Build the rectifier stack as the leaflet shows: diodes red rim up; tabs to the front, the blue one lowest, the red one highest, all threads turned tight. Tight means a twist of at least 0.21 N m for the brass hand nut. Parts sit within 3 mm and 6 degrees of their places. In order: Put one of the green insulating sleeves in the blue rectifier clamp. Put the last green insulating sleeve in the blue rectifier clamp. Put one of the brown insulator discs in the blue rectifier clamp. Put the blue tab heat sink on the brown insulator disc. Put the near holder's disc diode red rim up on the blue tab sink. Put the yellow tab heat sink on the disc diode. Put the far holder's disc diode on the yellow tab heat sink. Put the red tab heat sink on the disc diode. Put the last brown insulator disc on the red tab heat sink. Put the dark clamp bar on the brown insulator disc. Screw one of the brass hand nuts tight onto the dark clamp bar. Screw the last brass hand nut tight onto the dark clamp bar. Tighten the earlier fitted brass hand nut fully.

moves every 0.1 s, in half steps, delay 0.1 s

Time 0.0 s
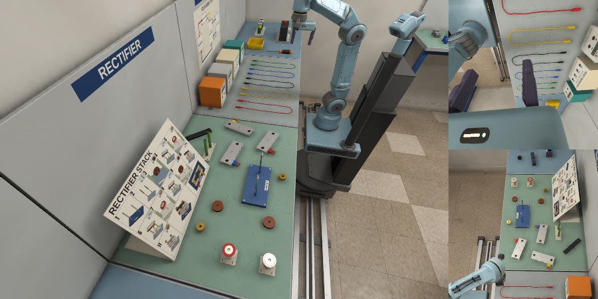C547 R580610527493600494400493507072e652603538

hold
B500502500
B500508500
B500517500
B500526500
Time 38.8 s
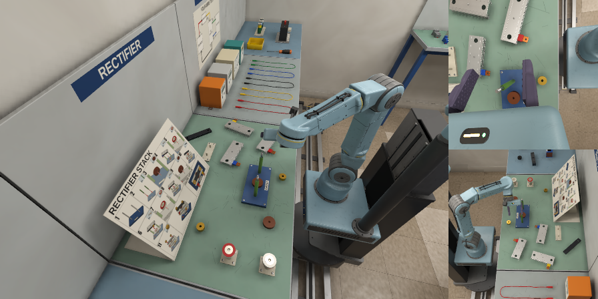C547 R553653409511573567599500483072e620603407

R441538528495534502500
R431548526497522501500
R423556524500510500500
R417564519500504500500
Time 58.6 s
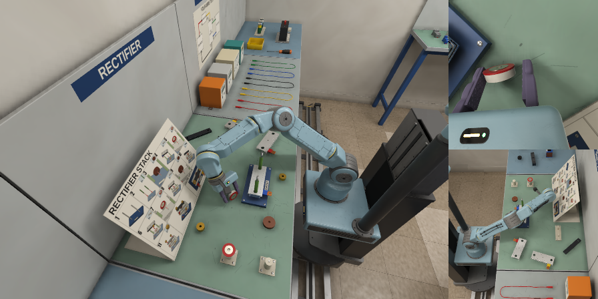C547 R499697363529590467425500434054e551643424

R498500504569500560500
R497498501569500560500
R500498500568500559500
R500500500563500555500
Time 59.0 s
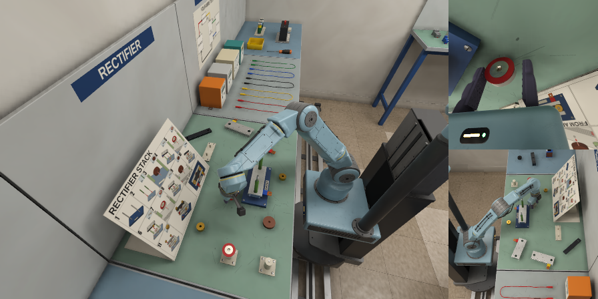C547 R499697363486597517425500434054e565627407

R500500500548500544500
R499500497533500528500e510500458
R500500500518500515500
hold
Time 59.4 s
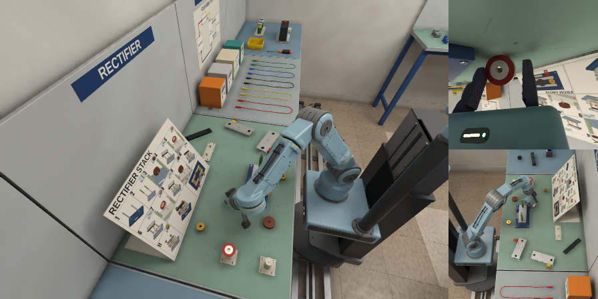C547 R499697363460580546425500434054e572623393

hold
hold
R508502506
R517504512500500500460
R514502508500500500460
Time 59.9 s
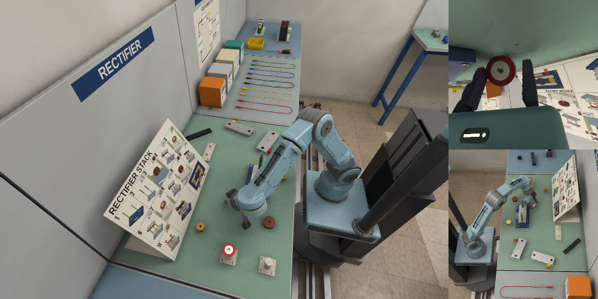C547 R499697364460579546425500434054e572623392

R504500502500500500460
R500502500500500500460
R500500500500500500490
R500500500501500498490
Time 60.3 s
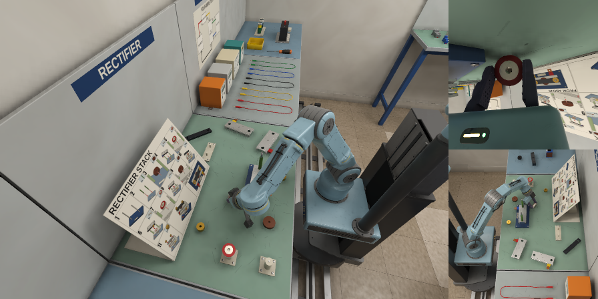C547 R501697365459579546425500434041e574622393

R500500500500500500490
hold
R500500500500500500500
hold
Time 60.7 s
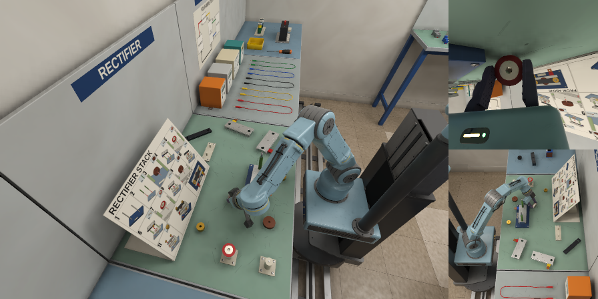C547 R501697365459579546425500434041e574622393

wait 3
R500488500
R500470500
R500444500
R500422500
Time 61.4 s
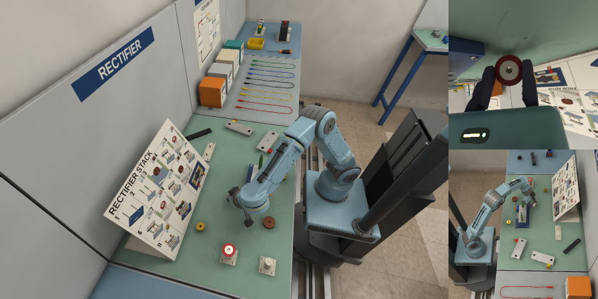C547 R501695365460579546425500434041e575621393

R500400500
R500396500
R500412500
R499436502
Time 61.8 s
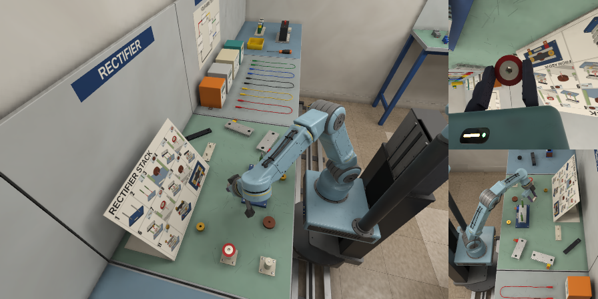C547 R501675365460579546425500434041e581617394

R497466501
hold
hold
hold
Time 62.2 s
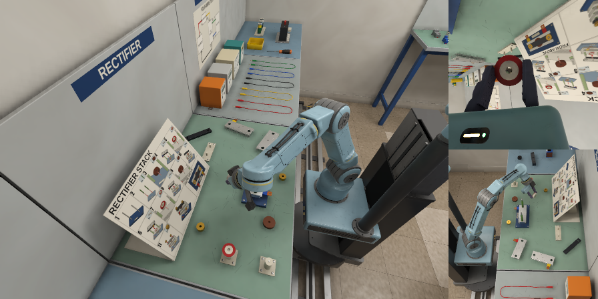C547 R501666365460579546425500434041e583616394

B500499500
B500491500
B499477500
B499466501
